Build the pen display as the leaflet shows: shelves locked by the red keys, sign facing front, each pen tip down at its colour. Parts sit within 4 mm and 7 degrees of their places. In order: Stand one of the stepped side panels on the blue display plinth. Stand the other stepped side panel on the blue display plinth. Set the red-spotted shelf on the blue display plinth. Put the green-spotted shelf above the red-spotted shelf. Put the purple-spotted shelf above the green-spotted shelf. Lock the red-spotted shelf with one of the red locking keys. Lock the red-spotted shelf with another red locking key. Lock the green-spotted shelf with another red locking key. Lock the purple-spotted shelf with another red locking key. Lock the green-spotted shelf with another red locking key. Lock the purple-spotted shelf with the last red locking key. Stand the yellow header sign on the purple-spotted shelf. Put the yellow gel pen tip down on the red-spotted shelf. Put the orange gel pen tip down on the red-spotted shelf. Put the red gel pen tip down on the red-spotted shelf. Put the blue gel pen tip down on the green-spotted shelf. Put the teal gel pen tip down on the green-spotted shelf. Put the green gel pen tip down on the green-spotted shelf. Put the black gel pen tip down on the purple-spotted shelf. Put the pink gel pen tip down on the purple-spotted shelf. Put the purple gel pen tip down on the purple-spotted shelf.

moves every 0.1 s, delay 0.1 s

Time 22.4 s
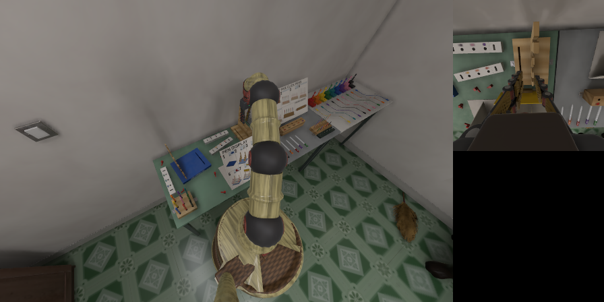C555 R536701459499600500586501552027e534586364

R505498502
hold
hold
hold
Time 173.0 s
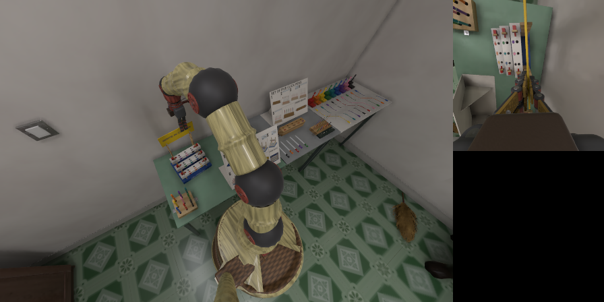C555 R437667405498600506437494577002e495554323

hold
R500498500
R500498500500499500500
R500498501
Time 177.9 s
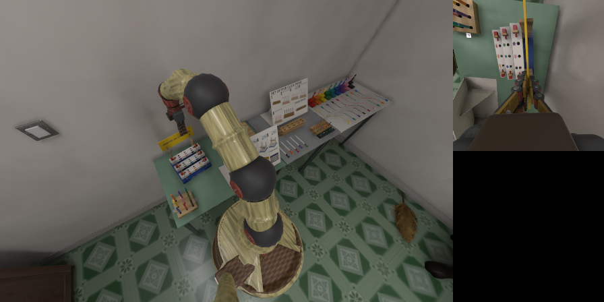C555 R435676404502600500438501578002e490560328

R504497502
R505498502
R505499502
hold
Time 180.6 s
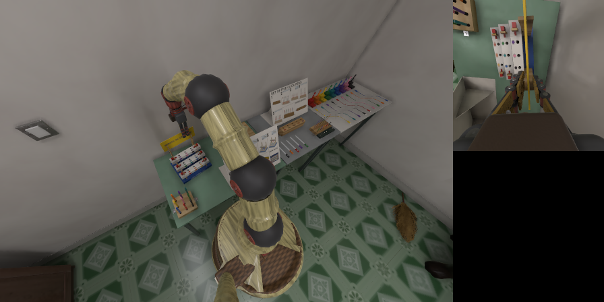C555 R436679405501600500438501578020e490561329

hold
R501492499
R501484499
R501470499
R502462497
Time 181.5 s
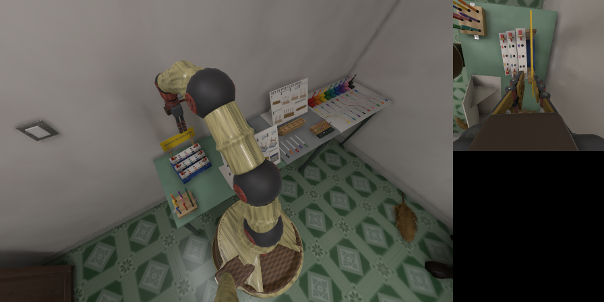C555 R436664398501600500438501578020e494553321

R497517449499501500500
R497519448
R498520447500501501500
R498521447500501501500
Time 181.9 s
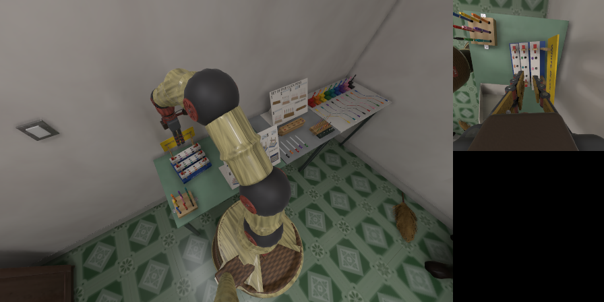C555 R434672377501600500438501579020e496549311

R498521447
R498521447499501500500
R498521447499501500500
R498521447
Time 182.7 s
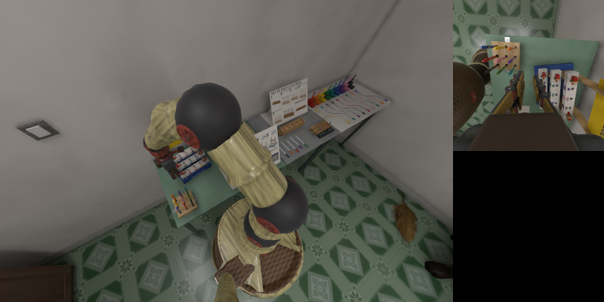C555 R432690335500600501440500580020e494547295

R497520448
R498520450499501500500
R498516458
R500512466
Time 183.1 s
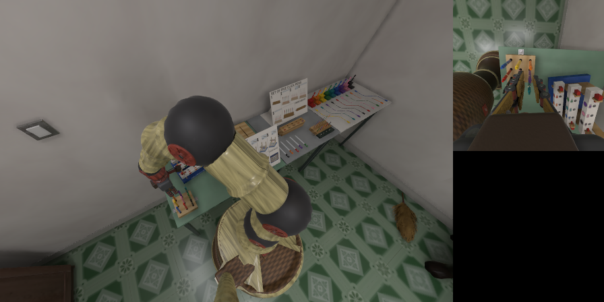C555 R431699316501600501442500581020e491548289

R499507477499500501500
R500504486
R501502494
hold
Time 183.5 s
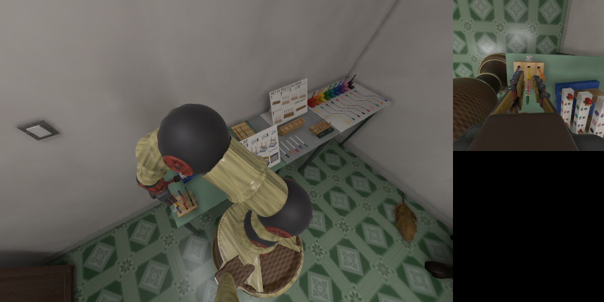C555 R430701309500600500442500581020e490549287

hold
hold
hold
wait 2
R501504500500500501500
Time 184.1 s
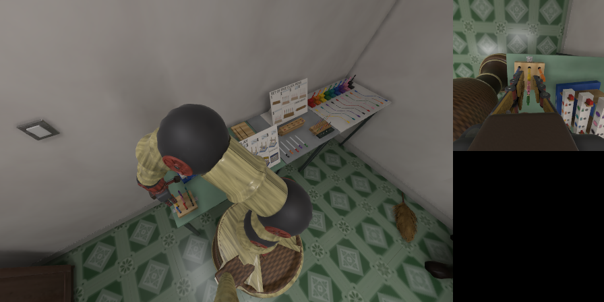C555 R430701309500600500442500581020e490549287

R501510500
R501518500500500502500
R501521501
R501518501500500502500
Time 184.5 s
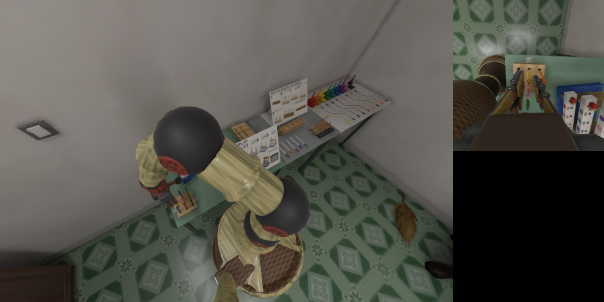C555 R430708310498600500442499581020e486552289

R501511500
R501503500
hold
hold
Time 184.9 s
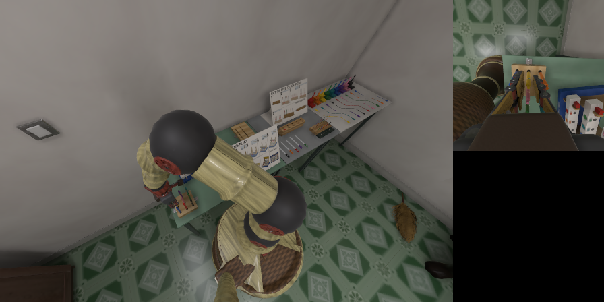C555 R430711310497600500442499581020e485554290

R501498500500500501489
hold
hold
hold
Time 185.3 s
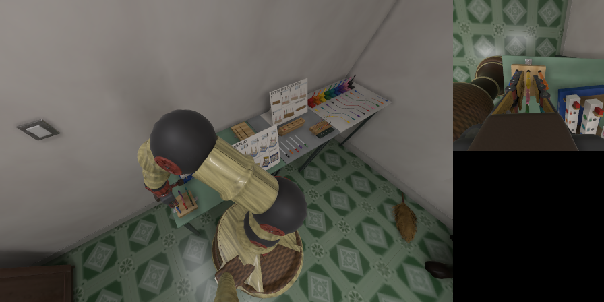C555 R430711310497600500442498581019e485554290

hold
hold
R502499500500500500497
hold
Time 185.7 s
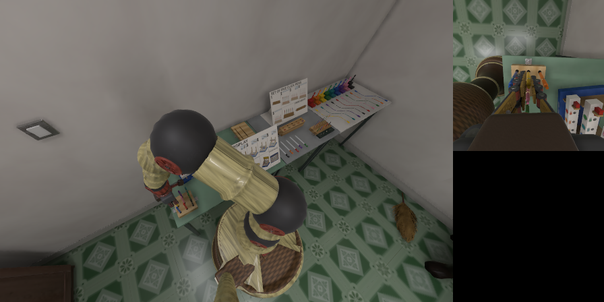C555 R430711310497600500442498581010e485554290

hold
R501491499
R501481499
R501463500
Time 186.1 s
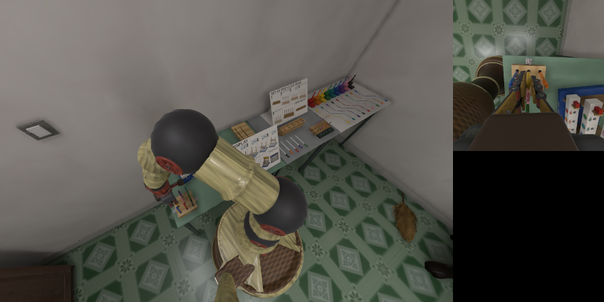C555 R430709309497600500442498581009e487552289

R502450500
R501440500
R501438499
R501439501
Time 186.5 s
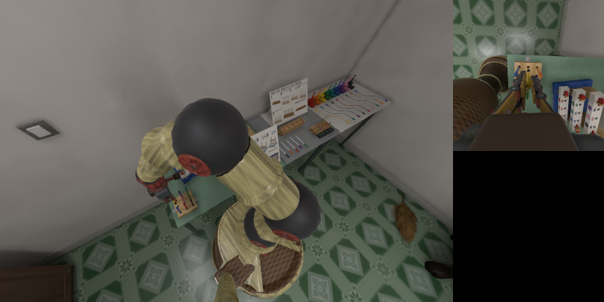C555 R430687310496600500442498581009e501543284

R502444504499500499500
R506458514
R510475525
R515495539500499499500
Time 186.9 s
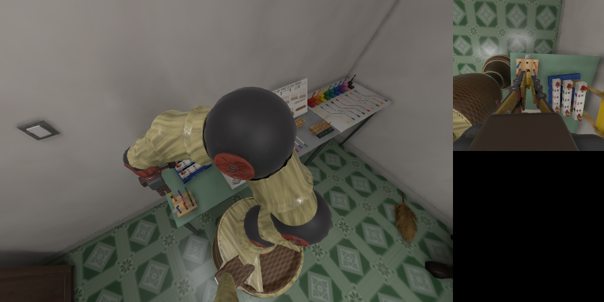C555 R431671315497600499442499581009e510538282

R519509549
R521518555501499499500
R521520556501499499500
R522520555501498499500
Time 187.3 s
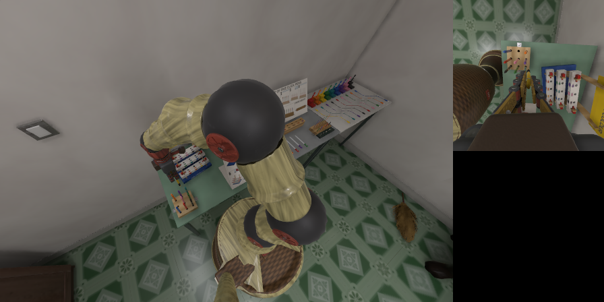C555 R439676335498600498440500580009e506540290

R522520554
R522520555502499499500
R522520555502499499500
R521520555502498499500
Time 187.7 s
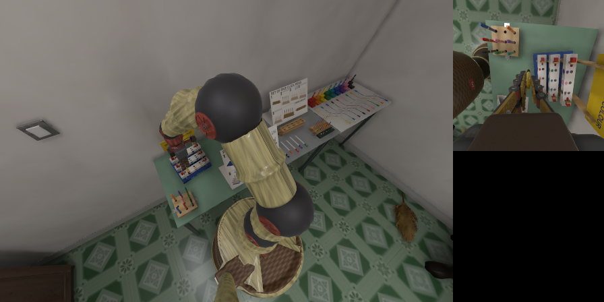C555 R447685357499600498439501579009e502545302

R520519553
R518517546502499499500
R515513537
R511508525
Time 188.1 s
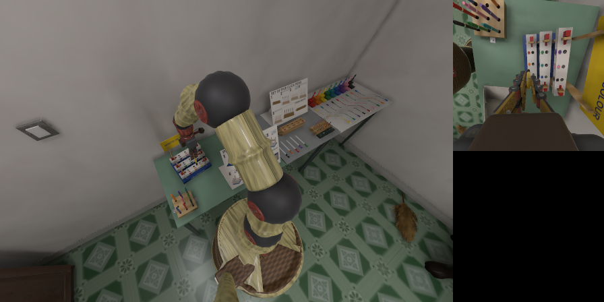C555 R453692375500600499438501578009e500551314

R507504516
R504501507
R502500502501499500500
hold
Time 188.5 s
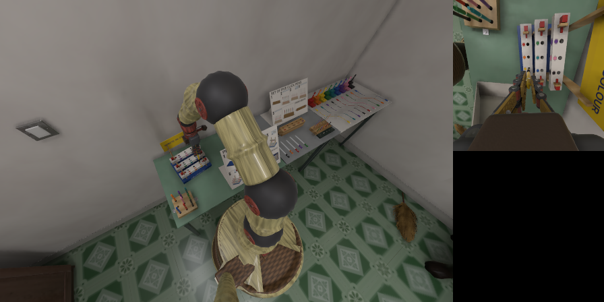C555 R455694379500600500437500578009e500553317

hold
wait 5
R501499499
R500500499
R500502499500500499500
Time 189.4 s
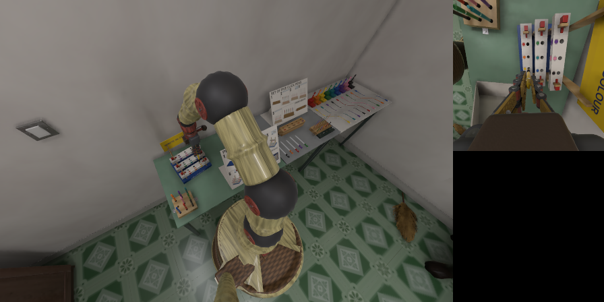C555 R455694379500600500437500578009e500553317

R499503500501500499500
R500504500501500499500
R501504499
R502504499
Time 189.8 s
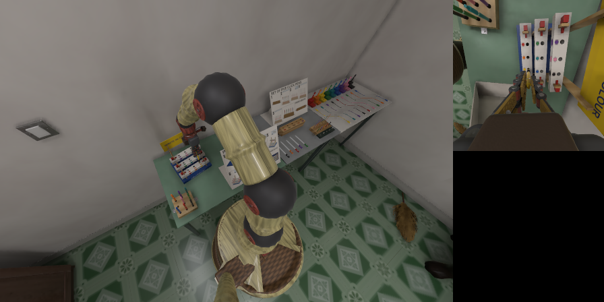C555 R454696379501600501437500578009e498554317

R501505500
R501505500
R501505500
R502504500
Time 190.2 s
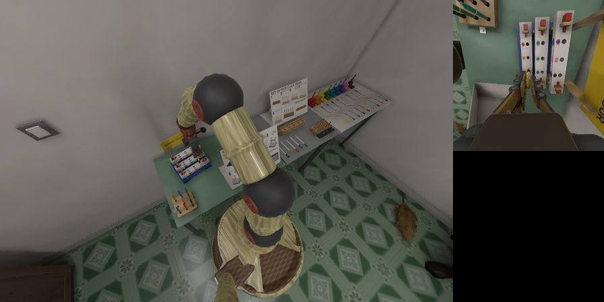C555 R454698379501600501437500578009e497555319

R502504500
R502504500
R501503500
R501501500
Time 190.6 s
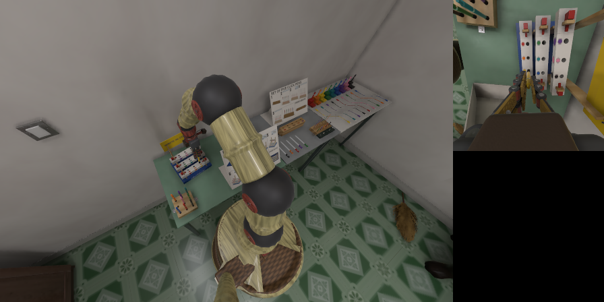C555 R454701379501600501437500578009e497556320

hold
hold
R501499499500500500511
hold
hold
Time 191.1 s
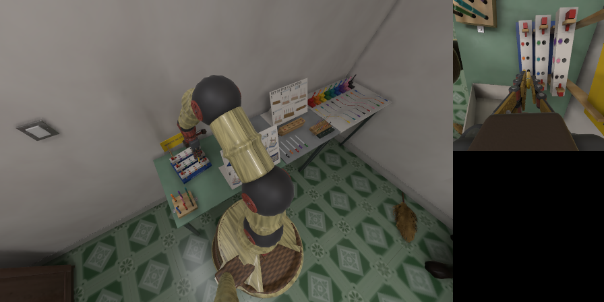C555 R454701379501600501437500578010e496556320

hold
hold
hold
hold
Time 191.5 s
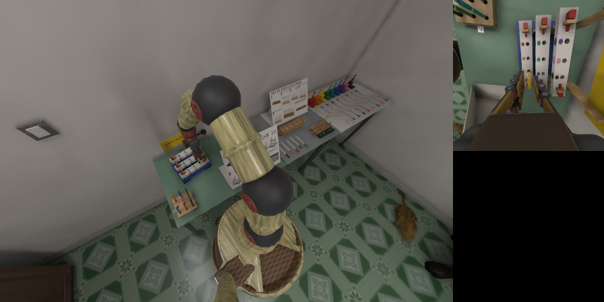C555 R454701379501600501437500578020e497556320

hold
R502491500
R502483500
R501472500
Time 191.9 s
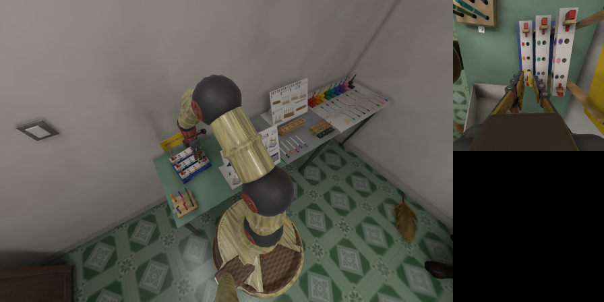C555 R454698379501600501437500578020e498555318

R501467497
R497471490
R493481481499501500500
R486496469
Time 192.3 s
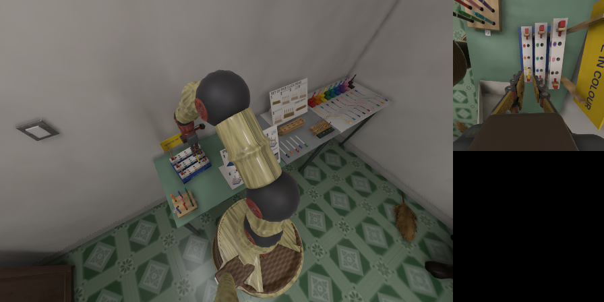C555 R453688376501600501437500578020e500550312

R480505459500501500500
R477511451500501500500
R476510449500502501500
R477511448
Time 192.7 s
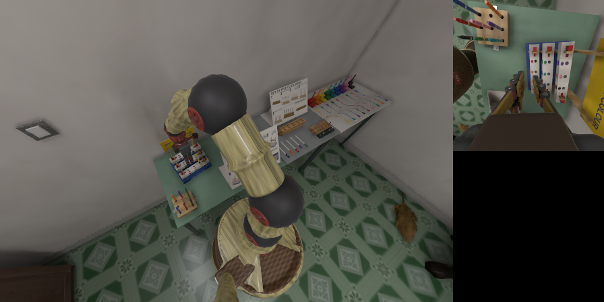C555 R444692358502600501439500579020e497549305

R477510448499501501500
R476511448498501501500
R477511448498502501500
R477511450
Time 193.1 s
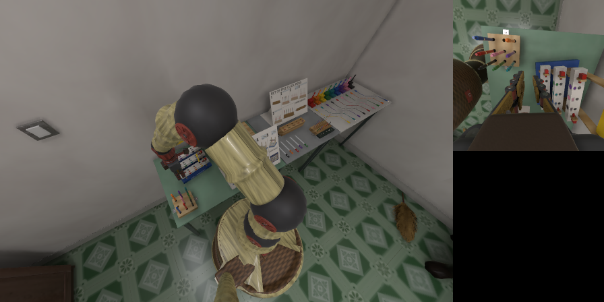C555 R434697338501600501440500580020e492549298

R478510453499501501500
R481509459499501501500
R485507466
R491504477499501502500
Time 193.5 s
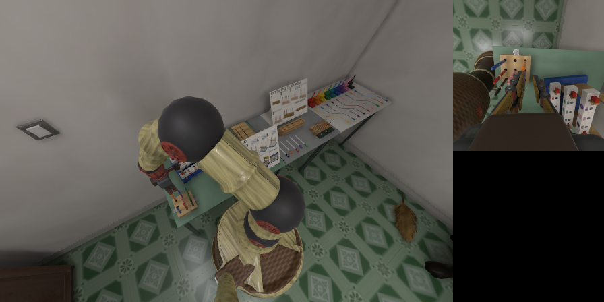C555 R427701321501600501441500581020e487551292

R495502486
R499500494
R500499498499500500500
hold
